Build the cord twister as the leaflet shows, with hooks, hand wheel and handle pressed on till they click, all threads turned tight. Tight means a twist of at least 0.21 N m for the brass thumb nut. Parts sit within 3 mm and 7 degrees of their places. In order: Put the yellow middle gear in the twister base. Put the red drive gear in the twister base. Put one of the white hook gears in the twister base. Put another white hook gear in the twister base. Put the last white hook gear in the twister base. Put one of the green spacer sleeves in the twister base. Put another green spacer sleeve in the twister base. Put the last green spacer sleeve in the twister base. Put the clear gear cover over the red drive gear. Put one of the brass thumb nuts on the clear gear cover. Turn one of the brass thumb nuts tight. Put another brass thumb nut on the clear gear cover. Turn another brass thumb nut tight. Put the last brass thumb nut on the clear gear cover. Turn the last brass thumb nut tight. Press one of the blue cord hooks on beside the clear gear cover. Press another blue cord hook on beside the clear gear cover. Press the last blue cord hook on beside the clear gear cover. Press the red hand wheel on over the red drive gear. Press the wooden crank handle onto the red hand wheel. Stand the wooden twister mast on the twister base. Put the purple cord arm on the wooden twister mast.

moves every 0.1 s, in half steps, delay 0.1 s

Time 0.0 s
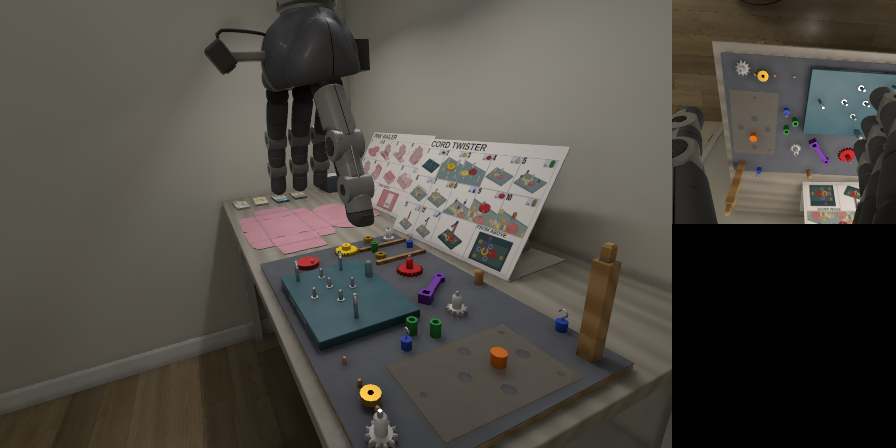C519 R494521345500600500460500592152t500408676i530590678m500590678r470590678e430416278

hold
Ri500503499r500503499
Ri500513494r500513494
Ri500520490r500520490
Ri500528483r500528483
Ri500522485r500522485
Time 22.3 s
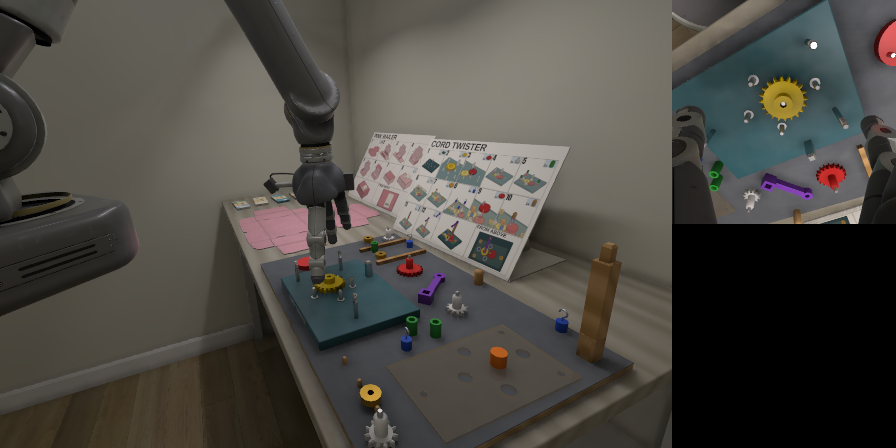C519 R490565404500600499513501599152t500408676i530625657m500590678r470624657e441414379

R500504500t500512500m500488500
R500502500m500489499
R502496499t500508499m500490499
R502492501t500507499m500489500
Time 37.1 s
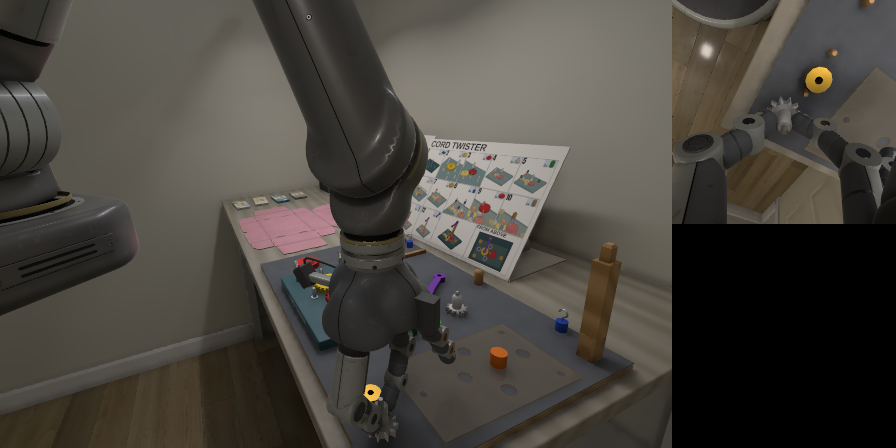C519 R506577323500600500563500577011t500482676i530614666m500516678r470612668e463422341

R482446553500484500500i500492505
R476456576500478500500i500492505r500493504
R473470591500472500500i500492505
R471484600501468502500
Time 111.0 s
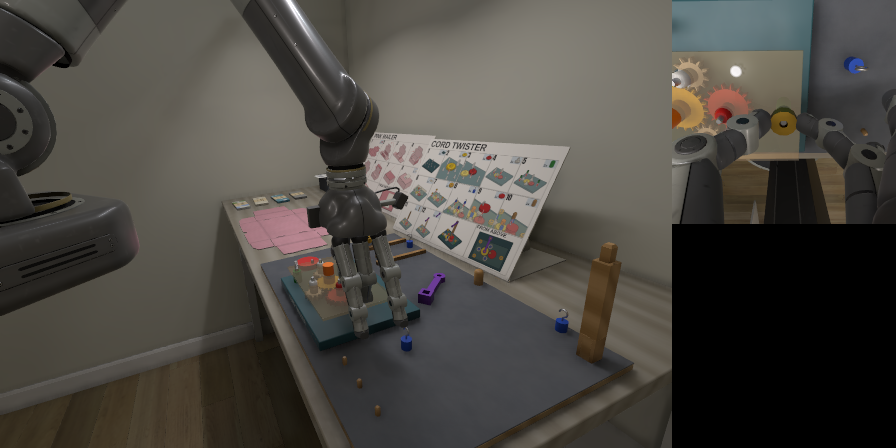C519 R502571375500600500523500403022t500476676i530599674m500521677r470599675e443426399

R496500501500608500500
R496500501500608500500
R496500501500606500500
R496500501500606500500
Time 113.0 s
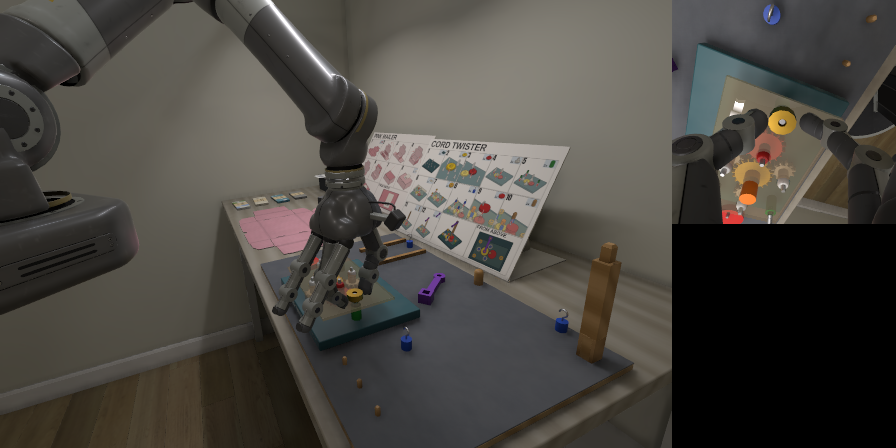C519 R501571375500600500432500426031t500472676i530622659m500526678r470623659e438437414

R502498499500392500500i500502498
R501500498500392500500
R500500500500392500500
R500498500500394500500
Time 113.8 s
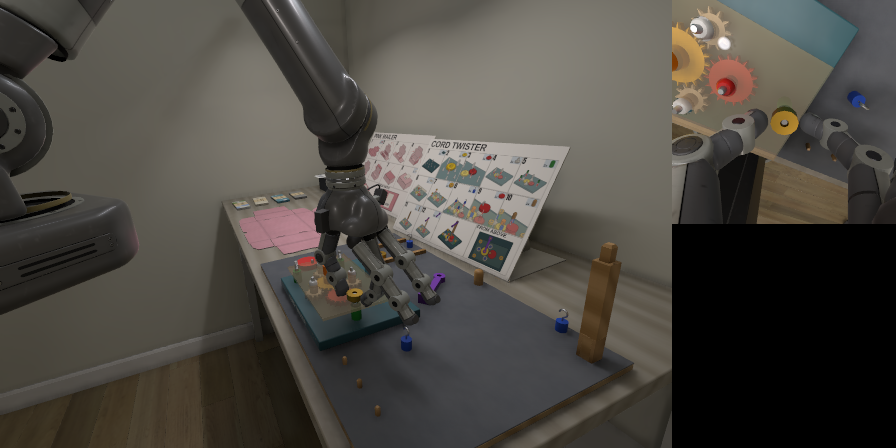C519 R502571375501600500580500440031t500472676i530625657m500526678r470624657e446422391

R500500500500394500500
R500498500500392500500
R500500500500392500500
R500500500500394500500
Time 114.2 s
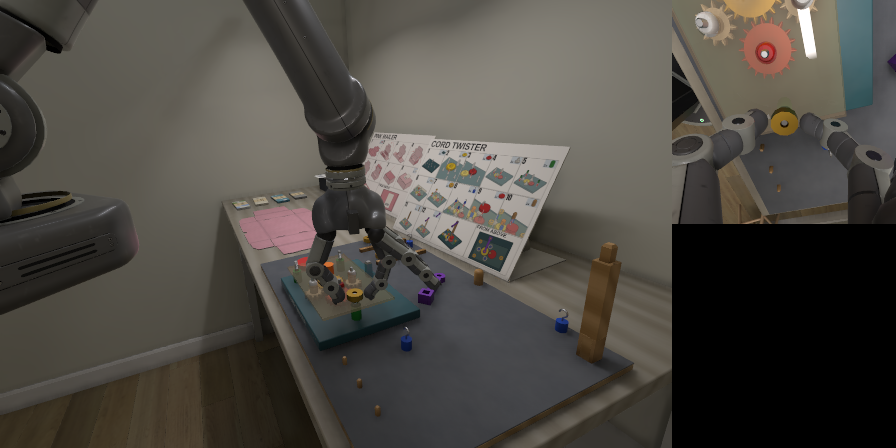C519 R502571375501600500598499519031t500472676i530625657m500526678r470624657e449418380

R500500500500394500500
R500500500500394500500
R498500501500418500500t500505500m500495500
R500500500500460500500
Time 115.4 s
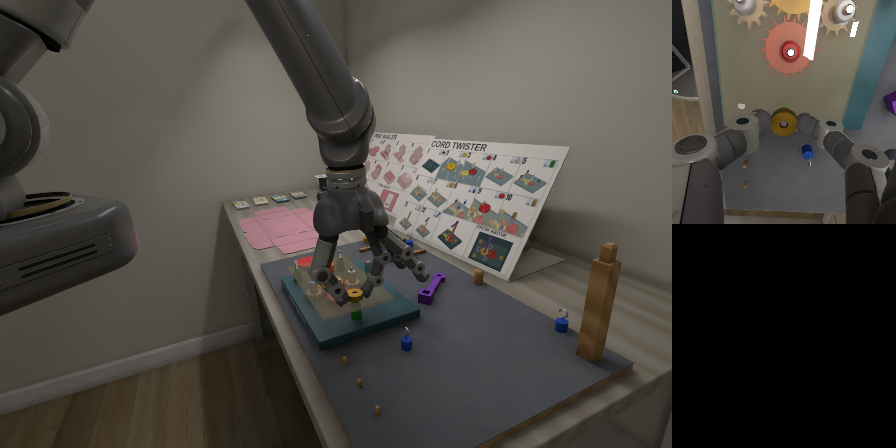C519 R502571375500600501595500532022t500476676i530614665m500521678r470614665e450418377

R499500498498608501500i500492505m500486495r500492505
R498500499498608501500i500492505r500492505
R498500499500608500500i500492505r500492505
R498500499500606500500i500492504r500492505
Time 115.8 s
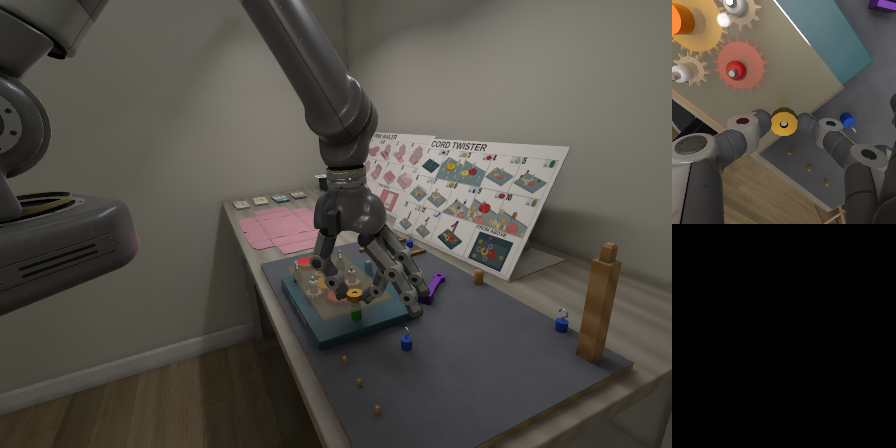C519 R502571375500600500587500451022t500476676i530605672m500521678r470605671e447421387

R498500499500606500500r500492504
R498500499500608500500i500496502
R498500499500608500500i500496502
R496500499500606500500r500498501
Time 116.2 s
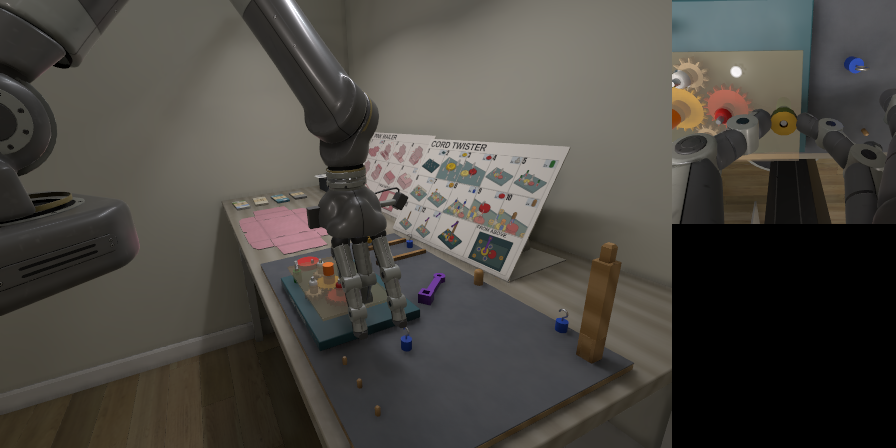C519 R502571375500600500522500402022t500476676i530598675m500521678r470596676e444425397

R496500499500608500500
R496500501500608500500
R496500501500606500500
R496500501501606502500
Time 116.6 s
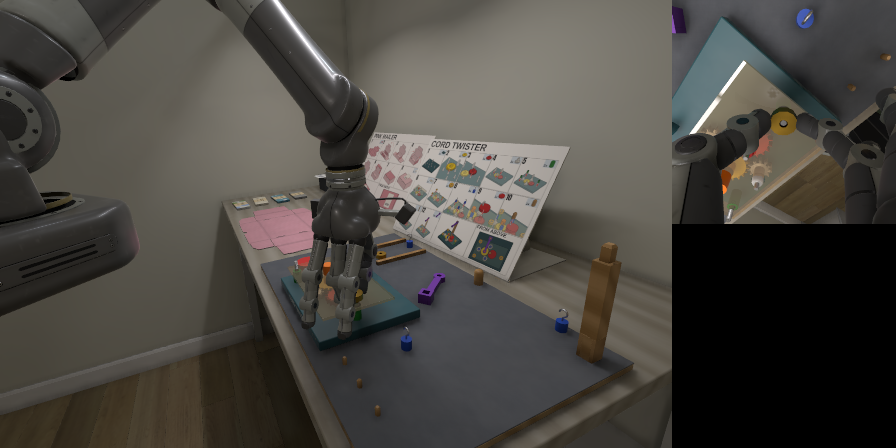C519 R502571375501600500443500418022t500476676i530595676m500521678r470595676e440433409

R498500501501608502500
R496500501500608500500
R496500501500582500500t500505499m500493498
R498500501500540500500t500501500m500500501
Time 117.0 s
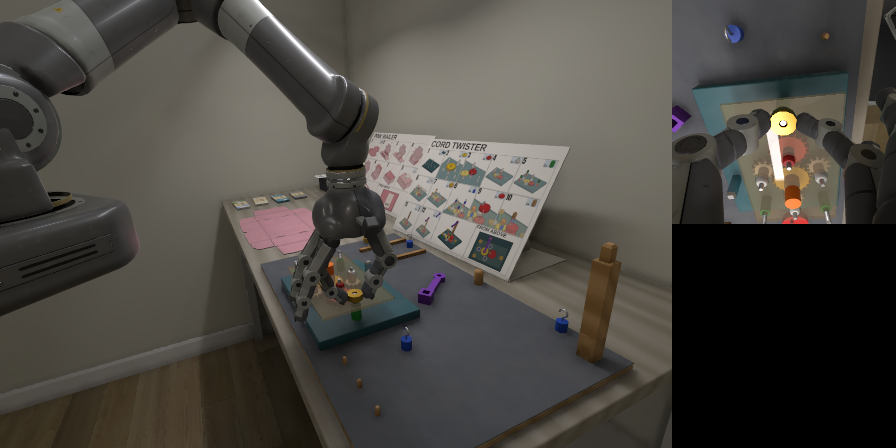C519 R502571375500600500401500484022t500475676i530595676m500521678r470595676e436443420

Rt500499500m500502500
Rt500497500m500503500
R498500501501500502500m500503499
hold
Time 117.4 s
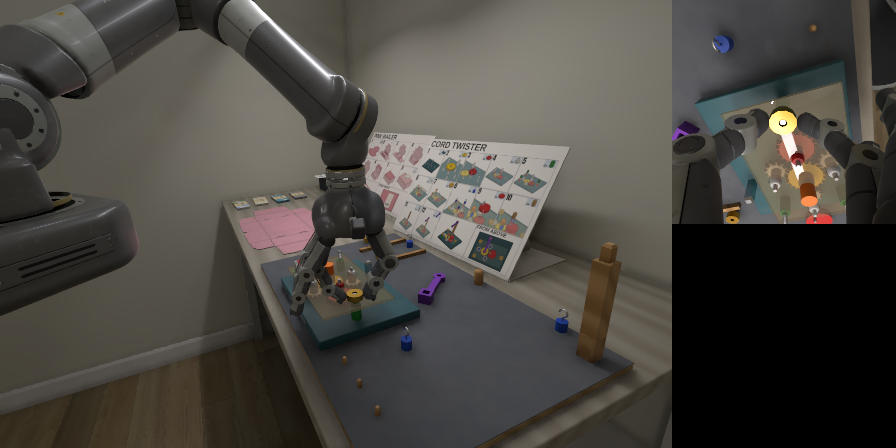C519 R502571375500600500400500494027t500473676i530595676m500523678r470595676e435446423

hold
R498500501500452500500i500509496m500501500r500508496
R498500501500406500500i500517491r500517491
R499500498500392500500i500517490r500517490
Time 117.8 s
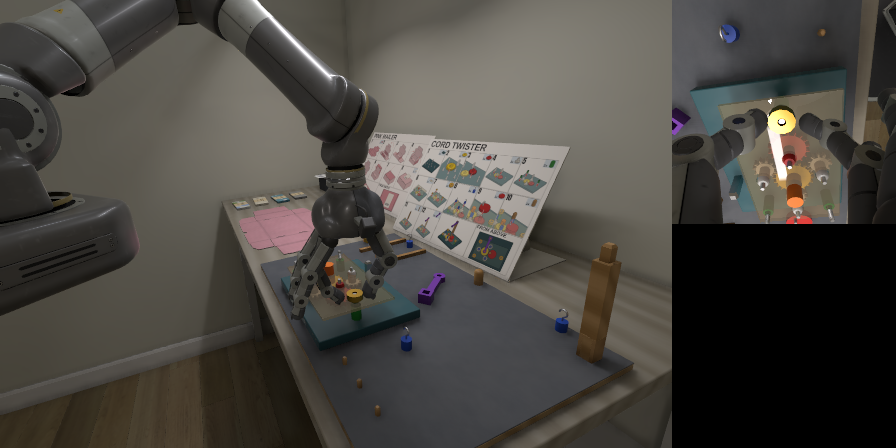C519 R501571376499600500405499470030t500472676i530600675m500525678r470599674e436444421

R501500498500392500500i500511492r500513492
R502500499500392500500i500506495
R500498500500394500500i500504497
R500498500500394500500i500506496r500504496
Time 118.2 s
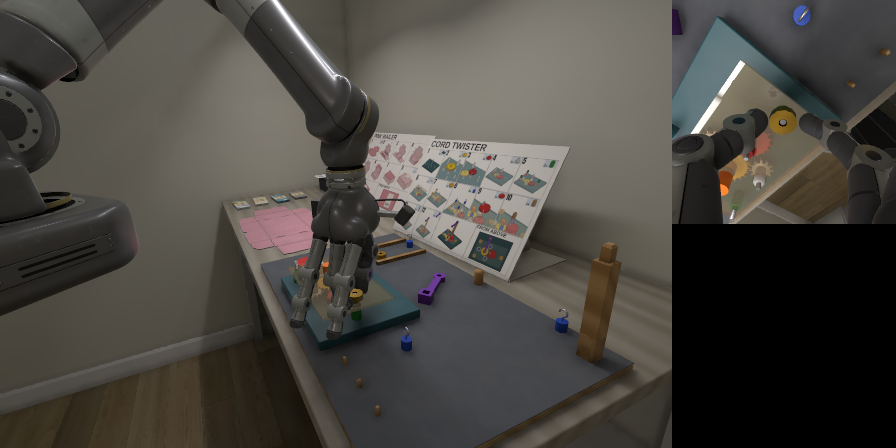C519 R501572375500600499458499409030t500472676i530614665m500525678r470615665e440433410

R500500500500392500500t500499500i500507495m500501501r500506495
R500500500500392500500i500507495r500507494
R500498500500392500500i500505496m500501500r500506495
R500498500500392500500i500503497r500504497
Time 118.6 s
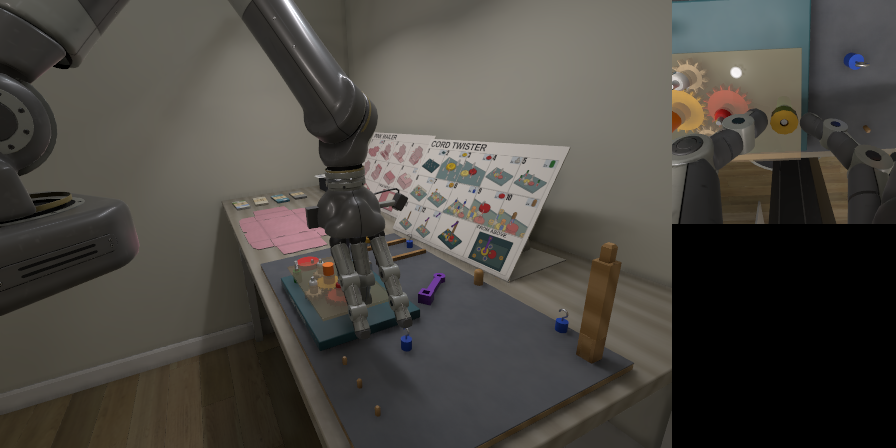C519 R502571375500600499539499408032t500471676i530623659m500526678r470621660e443425398

R500500500500394500500
R500500500501394502500i500502498r500501499e514484456
R500500500501392502500i500504496
R501500502500392500500
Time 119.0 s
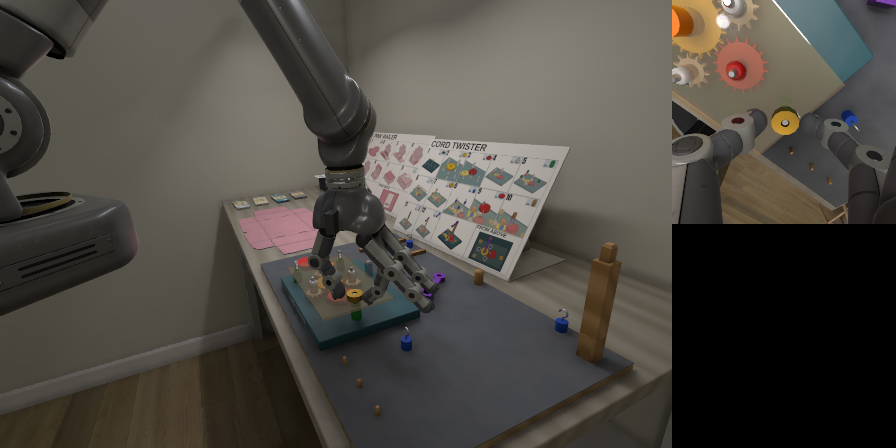C519 R502571375500600500594500467032t500471676i530621660m500527678r470624657e447421387

R500500500500394500500
R500500500501394502500i500503497
R500498500500394500500
R500500500500392500500
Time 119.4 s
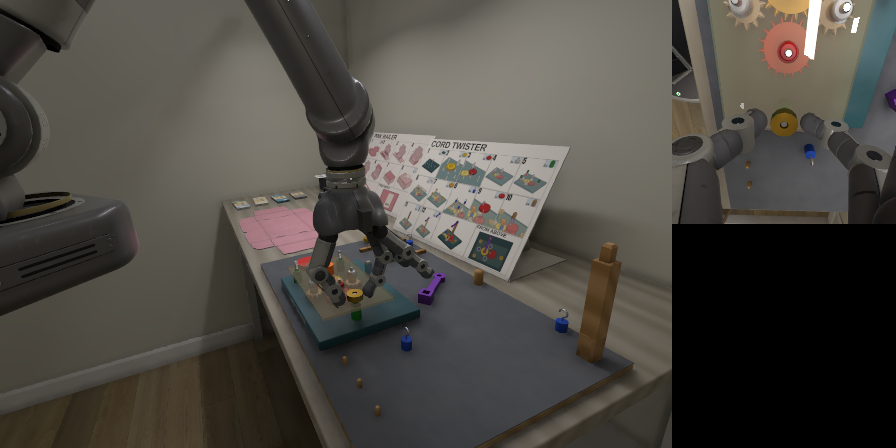C519 R502571376500600500588500548032t500471676i530621660m500527678r470624657e450418377

R498500501500400500500t500505499m500496500
R500500500500438500500
R500500500501478502500t500505500m500496500
Rt500501500m500499500
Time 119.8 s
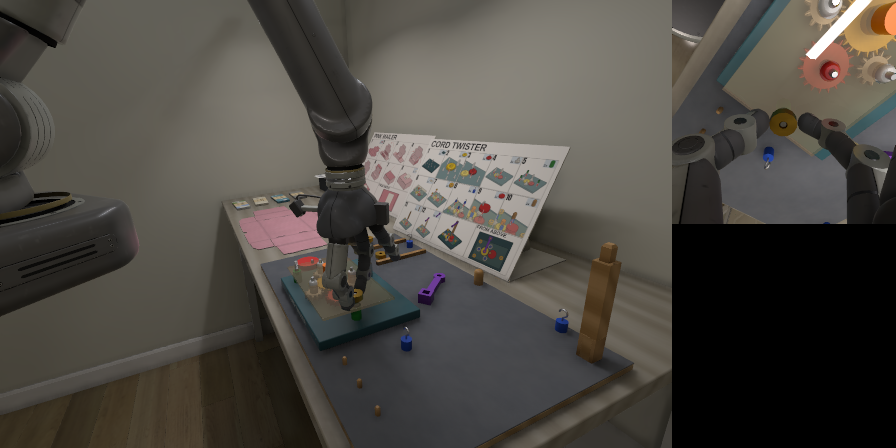C519 R502571375500600500545500589026t500474676i530621660m500524678r470625657e452417370

R500500500500512500500t500504499i500502498m500495498r500497503
R500500500500550500500t500507497i500498502m500489496r500493506
R500500500500588500500t500509497i500494505m500487496r500493506
R500500500500606500500t500510497i500492506m500487496r500492506e488506545
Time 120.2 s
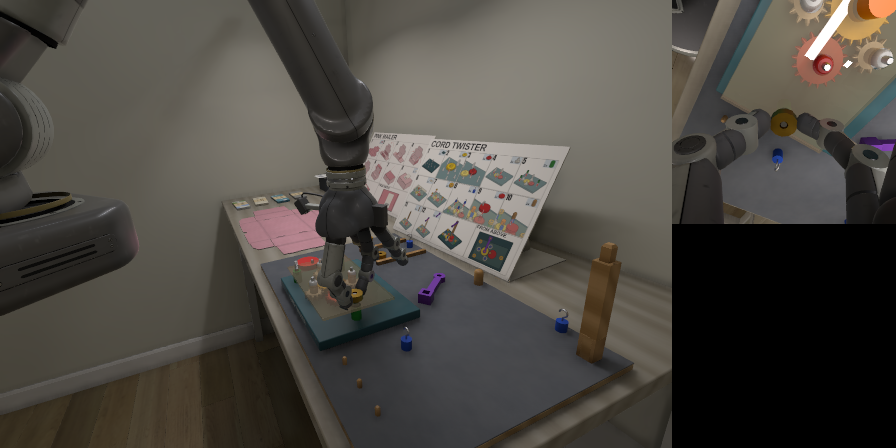C519 R502571375500600500567500575023t500475675i530619662m500522677r470620661e452417371

R500500500500608500500t500509497i500492506r500492506
R500500500500608500500i500494504m500487496r500492506
R499500498500608500500i500495504r500492505
R499500498500608500500i500495503r500492505
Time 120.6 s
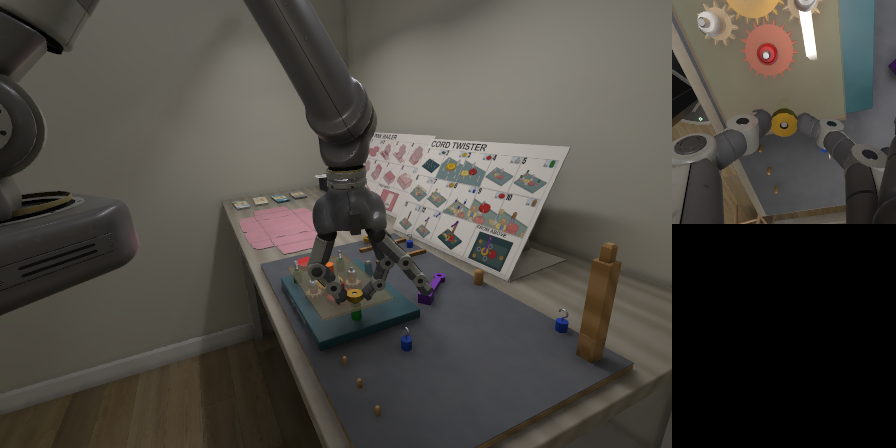C519 R502572376500600501600500501022t500476675i530610669m500522677r470611668e449419381

R498500499500608500500i500495503r500492505
R498500499498606501500r500492505
R498500499498606501500i500496502m500486495r500493504
R498500499500608500500
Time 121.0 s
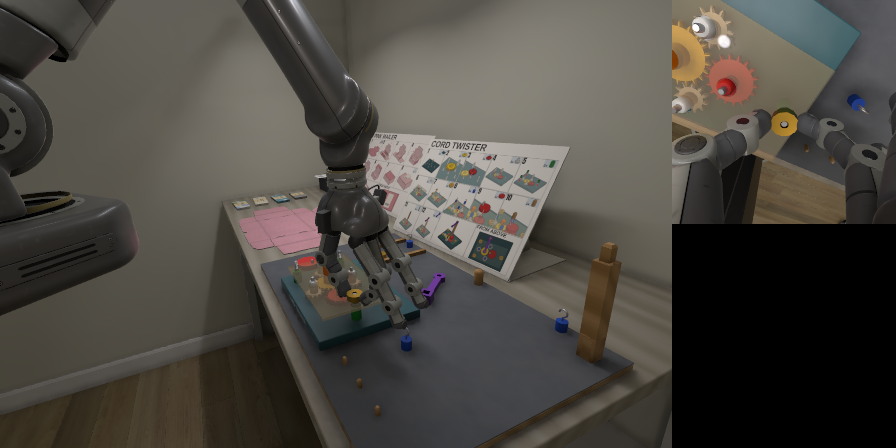C519 R502572375500600500568500427022t500476675i530605672m500522678r470602674e446422391

R495500497500608500500i500496502
R496500499500608500500i500496502r500498500
R496500499500608500500e480536560
R494500500500606500500i500497501r500498501
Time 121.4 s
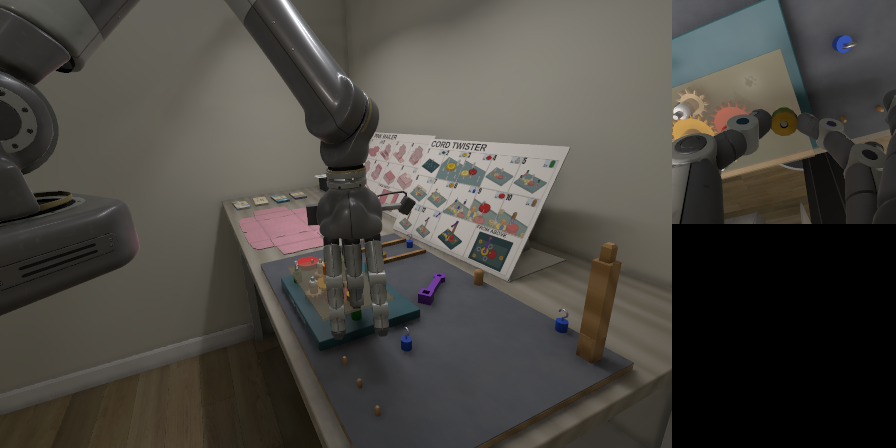C519 R502572375501600500491500400022t500476675i530600674m500522677r470597675e442428402

R494500500500606500500i500497501r500497501
R496500501501608502500
R494500502501608502500i500497501
R494500502500608500500
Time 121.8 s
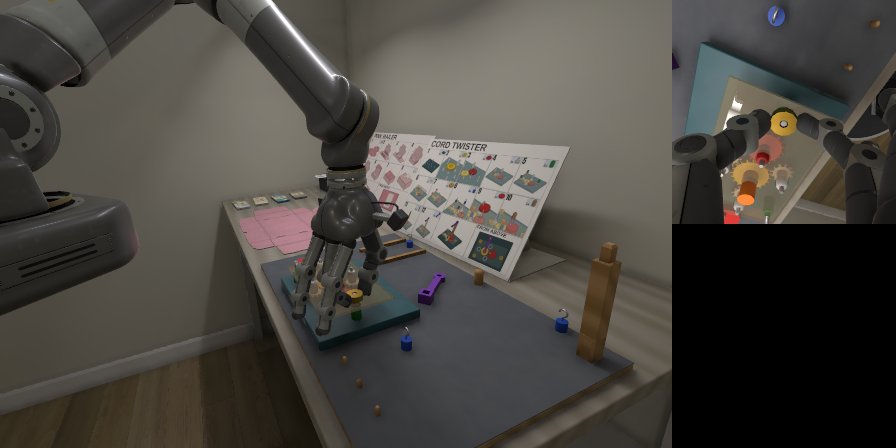C519 R502572375500600500420500440022t500476675i530597675m500521677r470594676e438437415

R496500501500600500500t500507498m500490497
R497500503501562502500t500502499i500501500m500497499
R497500503501522502500t500499500i500502499m500501500
Rt500498500m500502500
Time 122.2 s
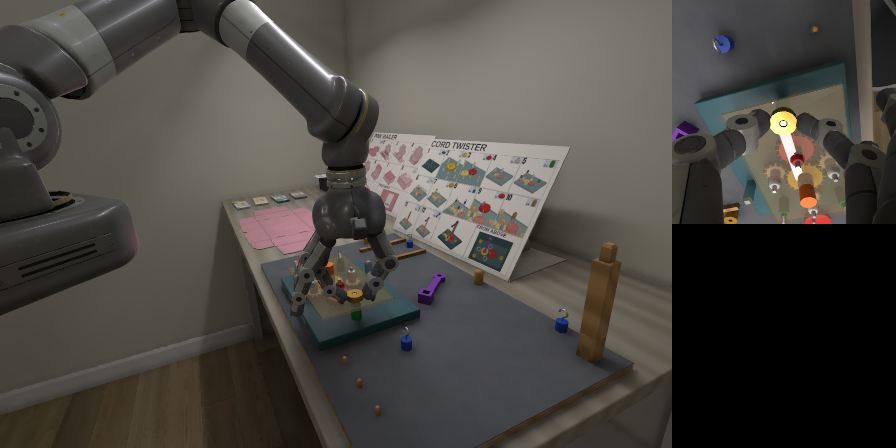C519 R502572375500600500400500494024t500475676i530596676m500522678r470594676e436447423

Rt500498500m500503500
Rm500502500
hold
hold
hold
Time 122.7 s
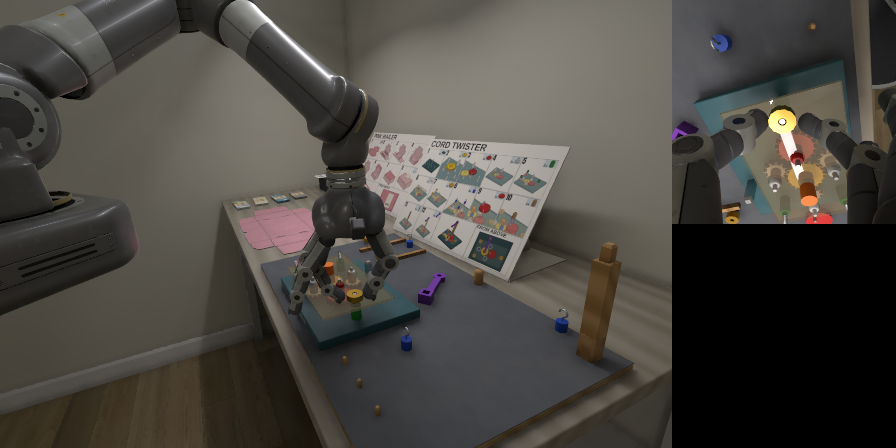C519 R501572376500600500400499494029t500472676i530597675m500525678r470594676e435447423

R499500498500454500500
R499500498500408500500
R499498498500392500500
R500498500500392500500
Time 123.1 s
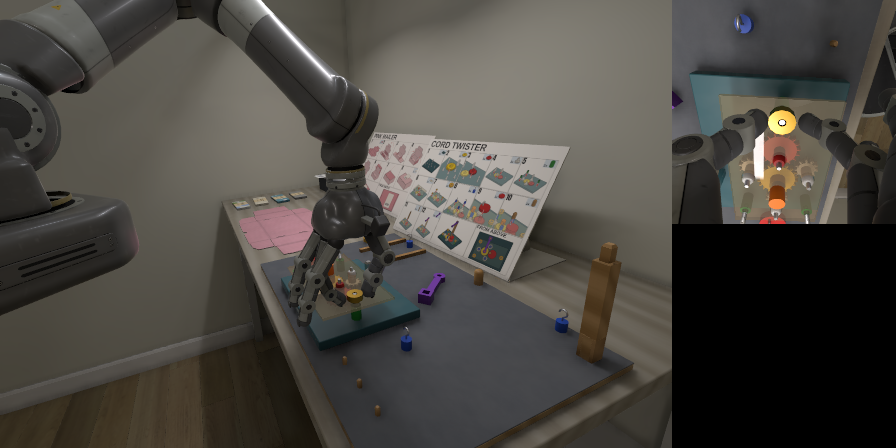C519 R501572375500600500413500452029t500472676i530597675m500525678r470594676e437442419

R500498500500392500500
R500500500500392500500i500512494m500501500r500513494
R501500498500392500500i500516491r500520489
R500498500500392500500t500499500i500516490m500501500r500517490
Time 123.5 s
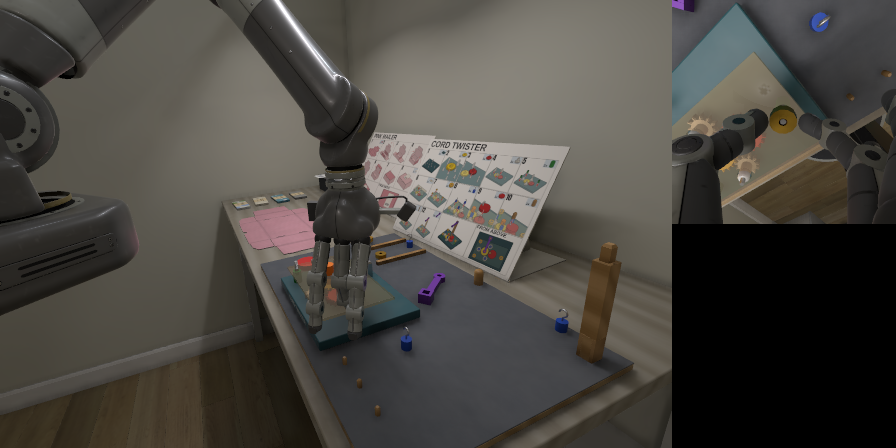C519 R501572375500600500477500403029t500472676i530603672m500525678r470601673e440432408

R500498500500392500500i500516489m500501500r500516489
R500500500500392500500i500512491r500512491
R502500499500392500500i500509493r500510492
R502500499500394500500
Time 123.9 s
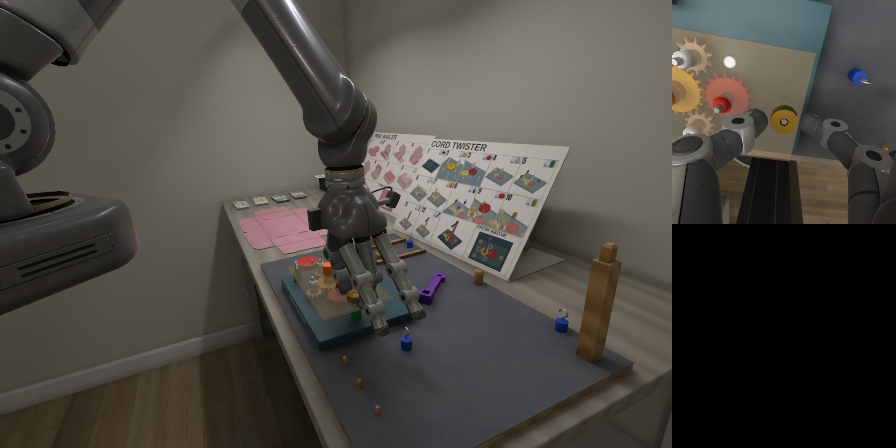C519 R502572375501600500557499418031t500471676i530622660m500526678r470620661e444424396

R500498500500394500500i500504496
R498498501501392502500i500502498r500502499
R498500501501392502500
R502500499500394500500i500503497
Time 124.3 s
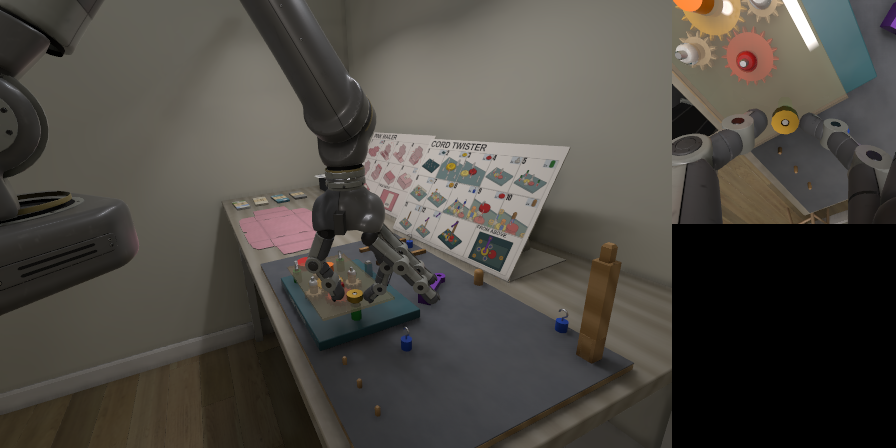C519 R502571375500600500599500488031t500471676i530622659m500526678r470625657e448420385

R500500500500394500500
R500500500500400500500t500504500i500503498m500497500
R500500500500438500500t500505500m500496500
R500500500500478500500t500505500m500496500
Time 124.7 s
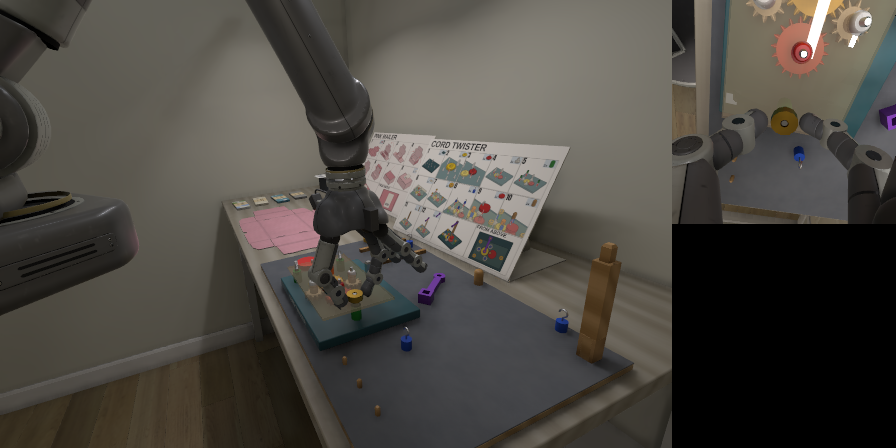C519 R502571375500600500580500560029t500473676i530623658m500525678r470625657e451418375

R498500501500498500500t500502499i500501499r500499501
R498500501500512500500t500505498i500496503m500492497r500496503
R500500500501550502500t500508497i500493506m500487495r500493506
R500500500501588502500t500508497i500493506m500486495r500493506
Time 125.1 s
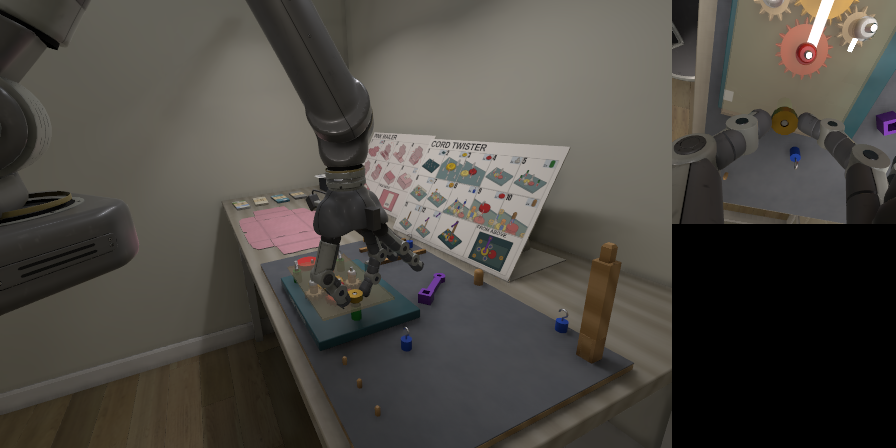C519 R502571375500600500583500556023t500476675i530622659m500523678r470622659e451417374

R500500500500606500500t500508498i500492506r500492506e485510548
R499498498499608498500i500492506r500492506
R499498498500608500500i500492506r500492506
R499500498500608500500i500492505m500487496r500492505
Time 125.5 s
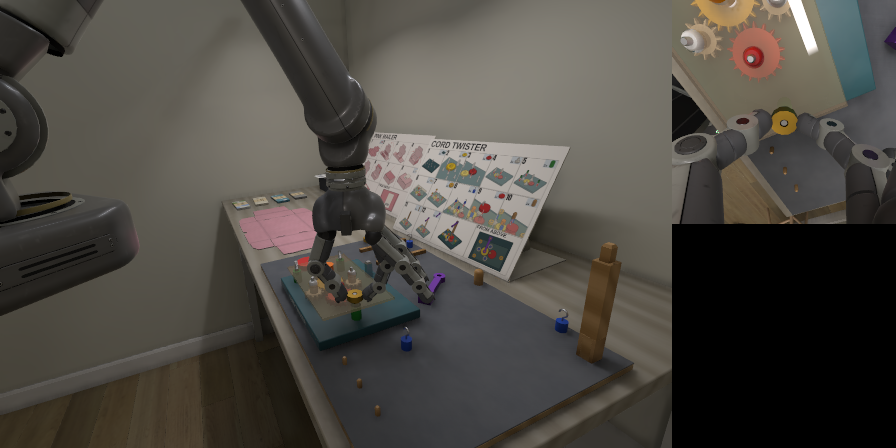C519 R502571375500600500598500480022t500476675i530613666m500522677r470613666e448419383

R499500498500606500500i500492505r500492505
R498498499500606500500t500508497i500492505r500493504
R498498499500608500500i500492505r500493504
R498500499498608501500
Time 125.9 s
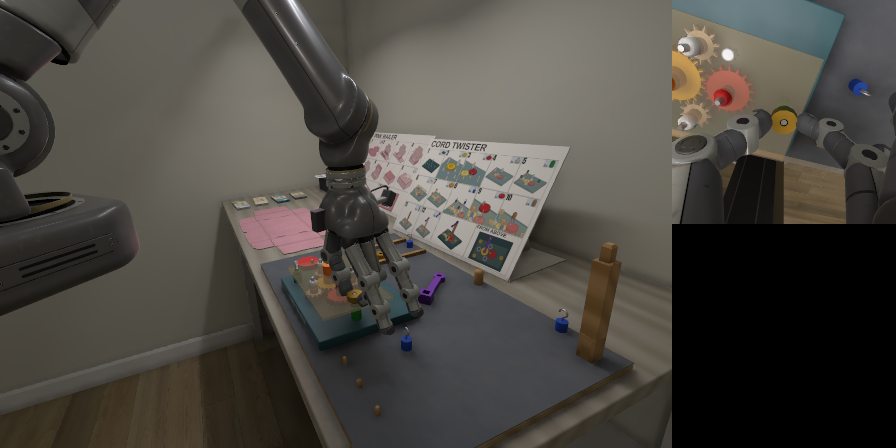C519 R502571375500600500551500414022t500476676i530604672m500522677r470604672e445423393

R498500499498608501500r500495502
R498500499500606500500
R498498499500606500500t500509497r500497501
R498498499500608500500r500496502
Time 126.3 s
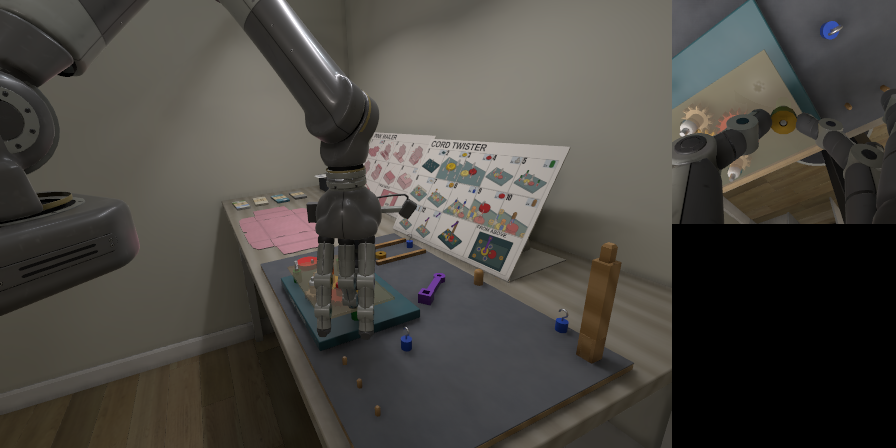C519 R502571375500600500471500404022t500476676i530599675m500521677r470598675e441430405

R498500501500608500500
R498500499500606500500
R498498499500606500500
R498498501500600500500t500507498m500491497
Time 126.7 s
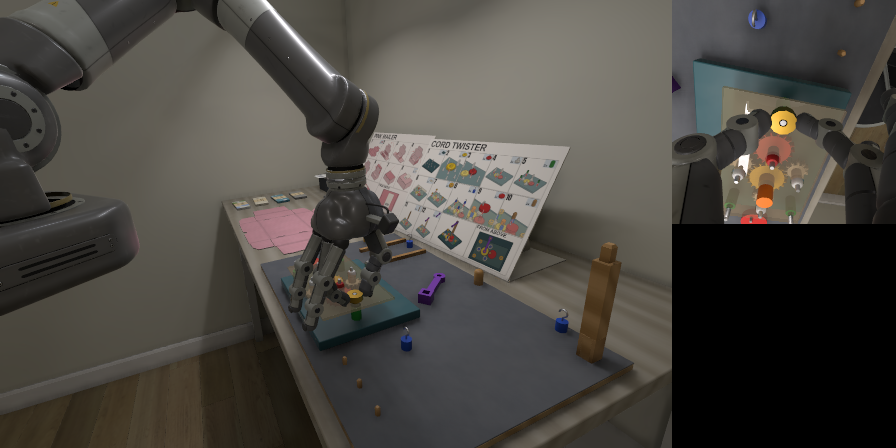C519 R502571375500600500410500457022t500475676i530599675m500521677r470595677e438440417

R498500501500564500500t500502499m500497499
R498500499500522500500t500499500m500501500
R498498499t500498500m500502500r500501500
Rt500498500m500503500
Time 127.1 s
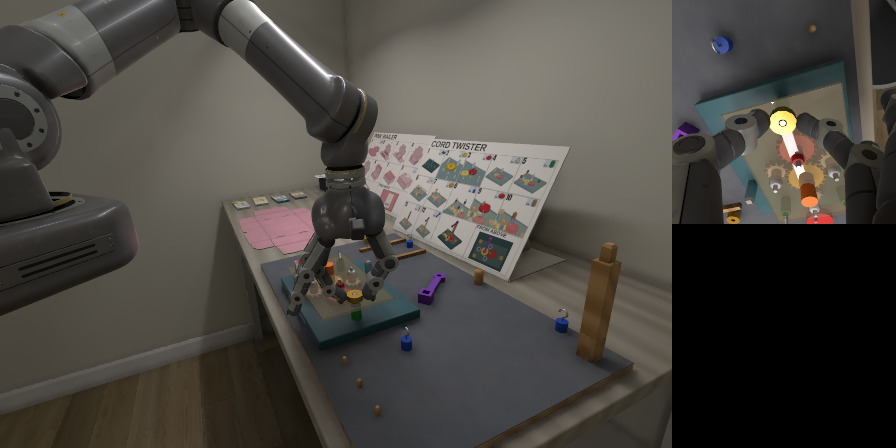C519 R502571375500600500400500495025t500474676i530599675m500522678r470594677e435446423

hold
Rt500499500
R500500500500492500500
R500500500500454500500
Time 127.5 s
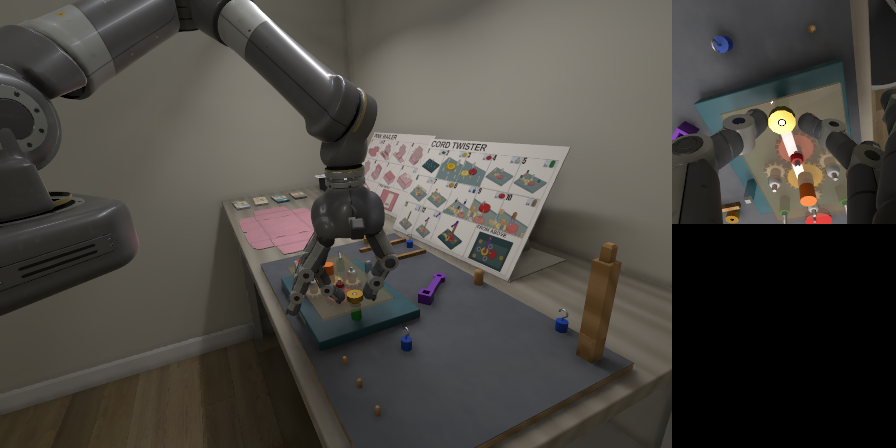C519 R501571375500600500400500493029t500472676i530599675m500524678r470596677e435446423

R500500500498414501500
R499500498498394501500
R500500500500392500500
R500500500501392502500i500502499r500501499
